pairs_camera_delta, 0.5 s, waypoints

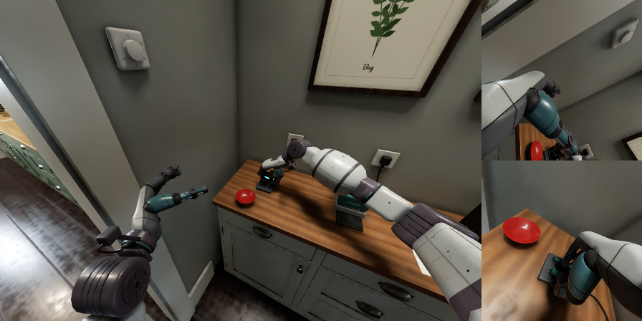R 151 114 864, -1 84 54, -86 -27 42, 7, tips 24 37 133, 27 76 135, 8 54 87. L -156 55 463, 67 -46 58, 73 33 -59, 119, tips 21 13 152, 30 -130 154, 6 -130 154. Camera 607, 0 -84 -54

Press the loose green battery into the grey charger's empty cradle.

R: position x=+1 y=-2 z=+0 rotation rx=+0.3 ry=+0.0 rz=-0.2 grip=-1 thumb thumb_x=+0 thumb_y=+1 thumb_z=+0 index index_x=+0 index_y=+1 index_z=+0 middle middle_x=+0 middle_y=+1 middle_z=+5 | L: position x=+0 y=+0 z=+0
